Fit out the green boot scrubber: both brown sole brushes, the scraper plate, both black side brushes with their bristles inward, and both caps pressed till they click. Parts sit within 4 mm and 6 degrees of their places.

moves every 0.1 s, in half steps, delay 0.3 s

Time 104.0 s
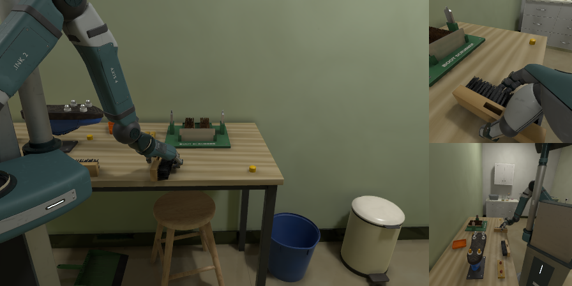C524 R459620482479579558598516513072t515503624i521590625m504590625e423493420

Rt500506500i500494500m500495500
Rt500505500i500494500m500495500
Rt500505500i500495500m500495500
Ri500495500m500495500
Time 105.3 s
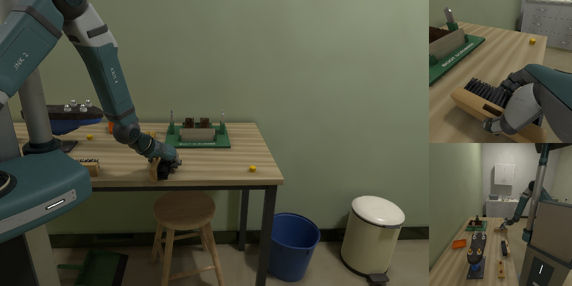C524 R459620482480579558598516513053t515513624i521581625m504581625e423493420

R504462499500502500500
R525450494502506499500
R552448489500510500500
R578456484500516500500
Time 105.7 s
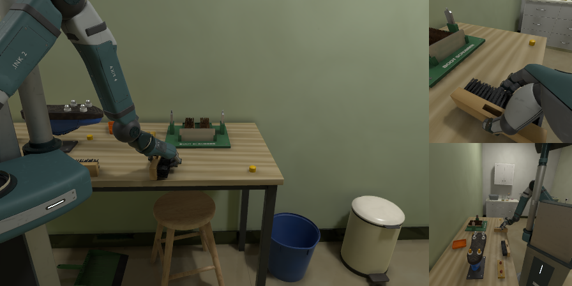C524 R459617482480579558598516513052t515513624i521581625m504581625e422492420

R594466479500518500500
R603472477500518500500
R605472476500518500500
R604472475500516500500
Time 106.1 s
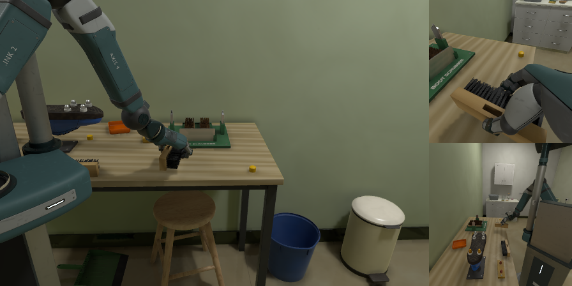C524 R472608479485579560599516505052t515513624i521581625m504581625e421487413

R604472475499516498500
R605472476499516498500
R605472476502516499500
R604472475502514499500
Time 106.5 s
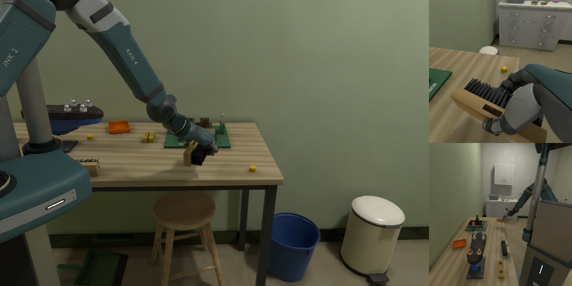C524 R494602475492579561598516492052t515513624i521581625m504581625e426488408

R605472473499514498500
R604472475500512500500
R604470475500512500500
R604472475500512500500
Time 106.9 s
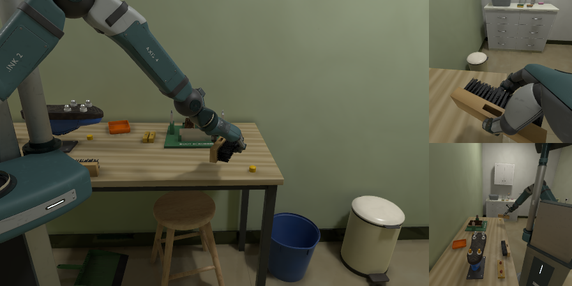C524 R516596471499579562597516482052t515513624i521581625m504581625e433491406

R604472475500512497500
R604472475500510497500
R604472475502510499500
R600472477500510500500
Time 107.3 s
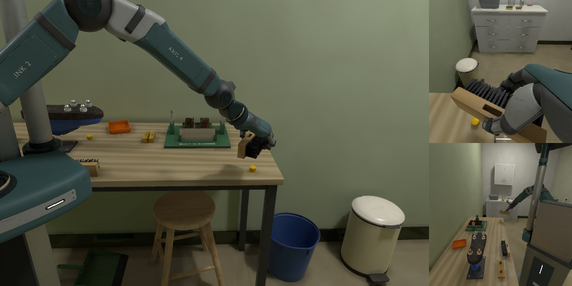C524 R538590466504579561595516473052t515513624i521581625m504581625e441497404

R596474478500508500500
R577478482500506497500
R554484485500506497500
R527488492
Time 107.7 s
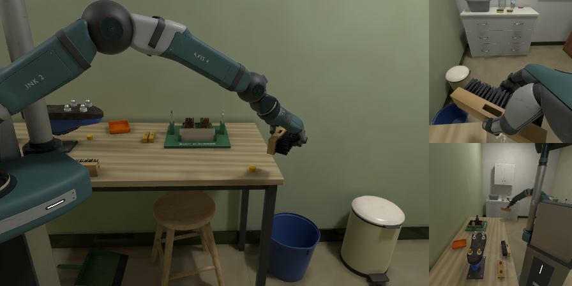C524 R560585462508579560593516466052t515513624i521581625m504581625e451507404

hold
hold
hold
B504500505
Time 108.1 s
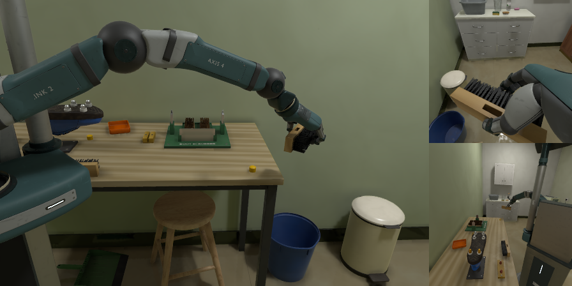C524 R569582459510579560592515464052t515513624i521581625m504581625e457516403

B517500519
R500500500 B532501536
B541502546
R501502502500500500500 B538501542
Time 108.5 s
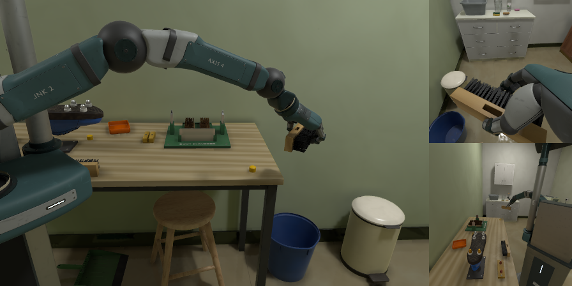C524 R569582461510579560592515465052t515513624i521581625m504581625e457516403

R497498502 B526501527
R497496500 B508500514
R499496498 B490500514
R496496501 B474500526
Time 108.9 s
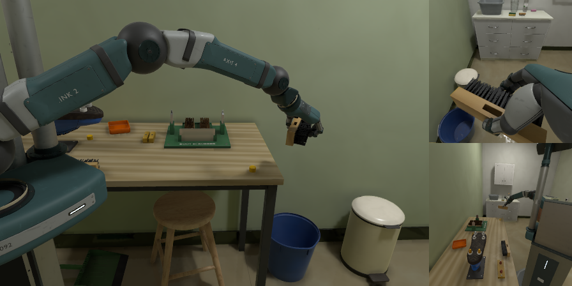C524 R571582474503579561596515476052t515513624i521581625m504581625e466516404

R494498505 B461499544
B451497558
R497496502500500500500 B444497567
R497496500 B439496569
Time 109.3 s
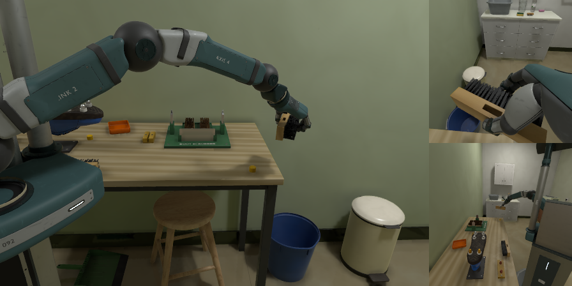C524 R561582487499579561597515482052t515513624i521581625m504581625e462516408

B438496570
B440496568
B447497560
B457498548
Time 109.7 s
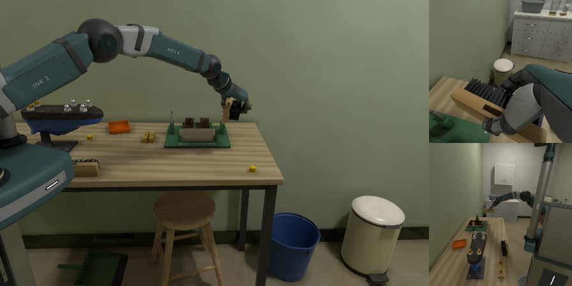C524 R513582530487579560599515501052t515513624i521581625m504581625e435516432

B470498534
R505500496 B483499519
hold
R505500496
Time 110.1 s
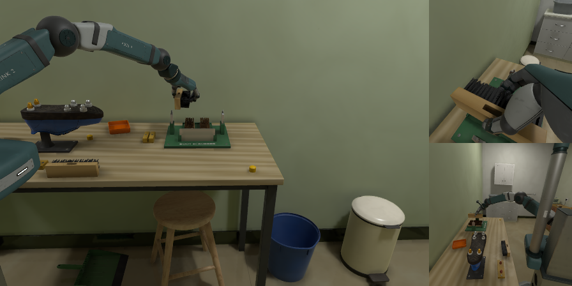C524 R467582559478579557597515517052t515513624i521581625m504581625e403516450

hold
hold
hold
R502498499
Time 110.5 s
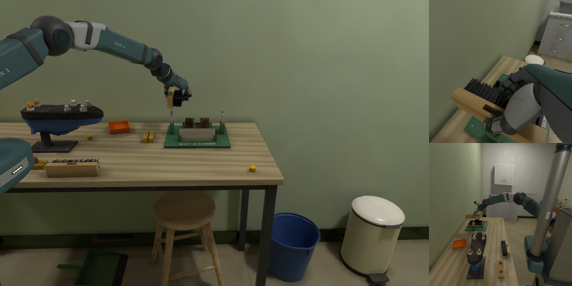C524 R462582561476579557597515519052t515513624i521581625m504581625e397516453

hold
hold
R500510500
R502522499
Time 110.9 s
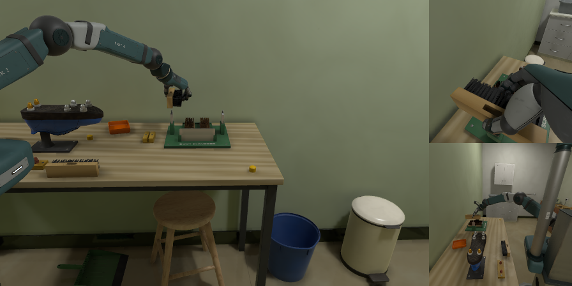C524 R462582561477579557597515519052t515513624i521581625m504581625e397516453

R502530499502500499500
R500528500
R500526500
R500524500
R500524497
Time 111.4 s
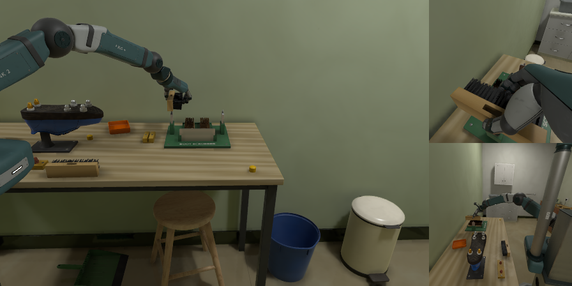C524 R462586561477579557597515519052t515513624i521581625m504581625e398517453

R499522498
R500520500
R500522500
R500530497
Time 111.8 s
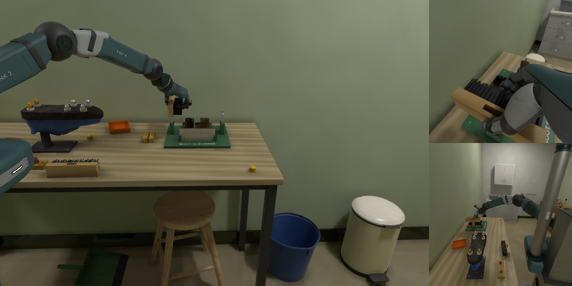C524 R462592561477579557597514519052t515513624i521581625m504581625e398520455

R500536497
R500536500
R500532500
R500520500
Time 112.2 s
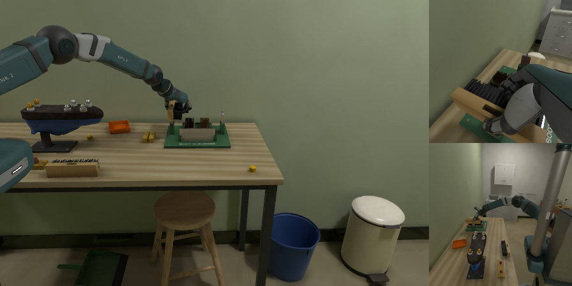C524 R462598561477579557597514519052t515513624i521580625m504581625e399523456

hold
hold
hold
hold
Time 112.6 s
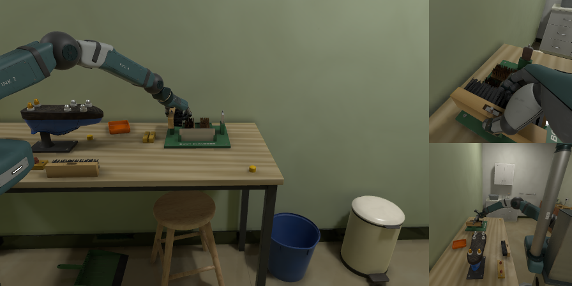C524 R462604561477579557597514519052t515513624i521580625m504581625e400526456

R502500499
R503498498
hold
R502498499
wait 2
Rt500509500i500495500m500497500
Rt500499500i500499500m500499500
Rt500498500i500502500m500502500
Rt500497500i500504500m500504500
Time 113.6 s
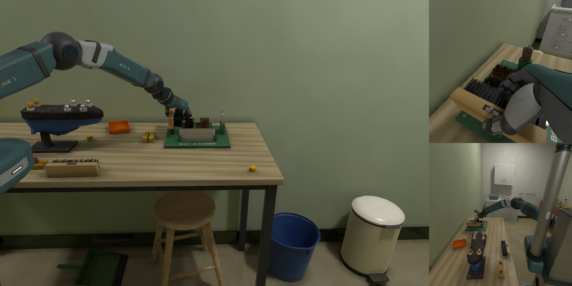C524 R462604561477579557597514519052t515513624i521580625m504580625e400526456

Rt501495500i500507500m500507500
Ri500505500m500505500
Rt501498500
hold
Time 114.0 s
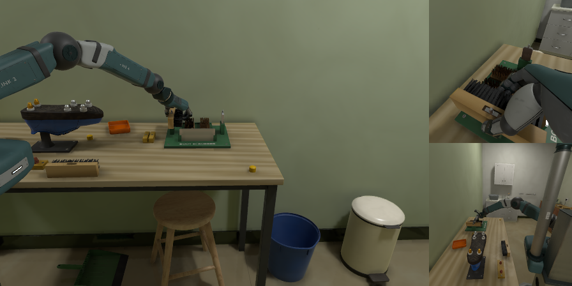C524 R462604561477579557597514519057t514509624i521582626m504582626e400526456

hold
hold
R500476500
R500452497499498498500t500497500i500503500m500503500
R495438484496494495500
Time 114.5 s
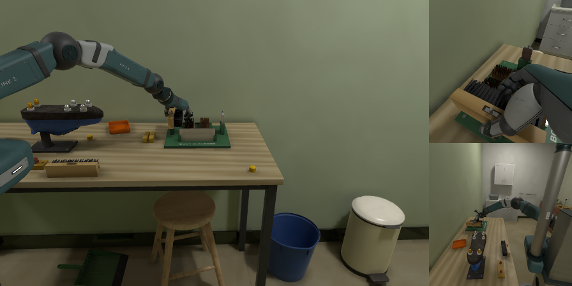C524 R462604561477579557597514519066t515506624i521587626m504587626e400526456

R490442467493488490500
R487452450488482484500
R483468438483476480500
R481476432482474479500
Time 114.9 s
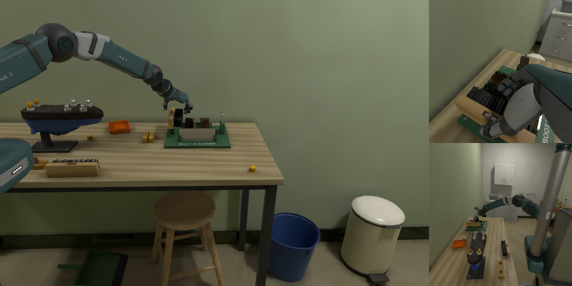C524 R462594559478580555597512522070t515504624i521589626m504589626e399520454

R479478433482474479500
R479478433482474479500
R481478432480474480500
R481480432480474480500
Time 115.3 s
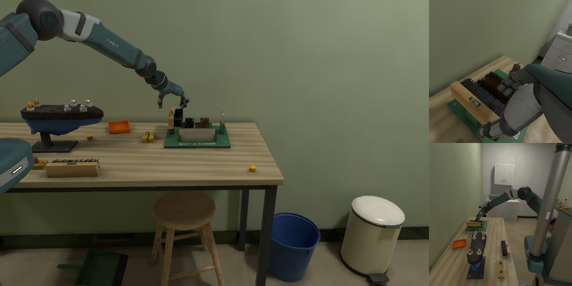C524 R459588545482589542593501537071t515504624i521590626m504590626e395506447

R479484433480474480500
R479488433480474480500
R481492432480474480500
R481494432481474482500
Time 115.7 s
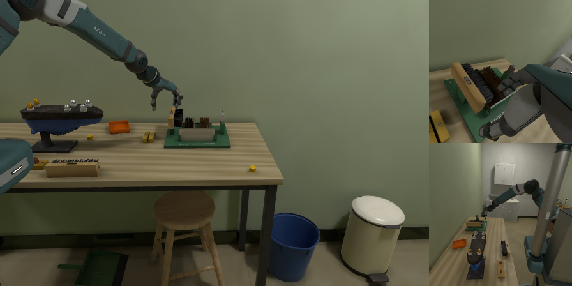C524 R455584530490596526584494554071t515504624i521590626m504590626e391494438

R481496432481474482500
R481500432480474480500
R481502432480474480500
R480506430481474482500
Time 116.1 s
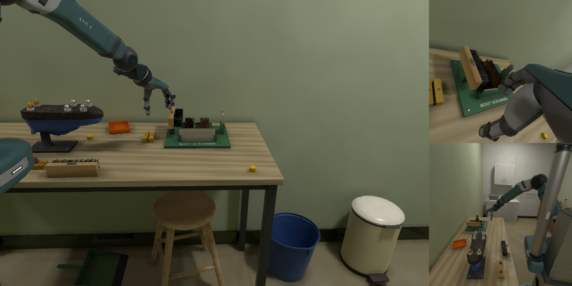C524 R451582515501599512570491570071t515504624i521590626m504590626e386486430

R480510430481474482500
R480520430480474483500
R481528429478474481500
R480538427478474481500
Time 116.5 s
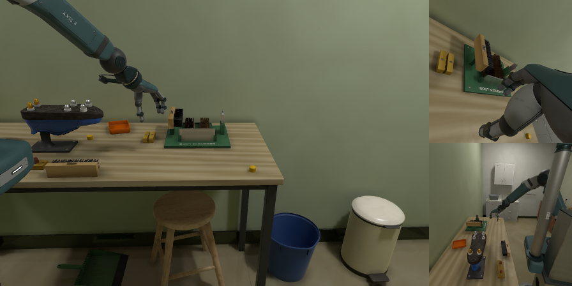C524 R447583500515599500554492584071t515504624i521590626m504590626e381480422

R480542427480474483500
R480544427480474483500
R480546427480474483500
R479546426480476483500
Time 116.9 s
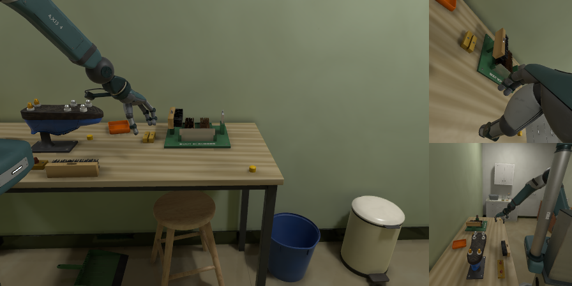C524 R443590484530595490536499593071t515504624i521590626m504590626e378477416

R481544429480476483500
R487534442483480488500
R492524459488488491500
R495514476494494495500
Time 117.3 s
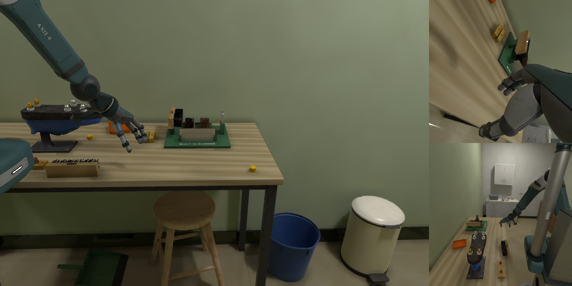C524 R439599469544588483519509598071t515504624i521590626m504590626e377476414

hold
hold
hold
B497500500
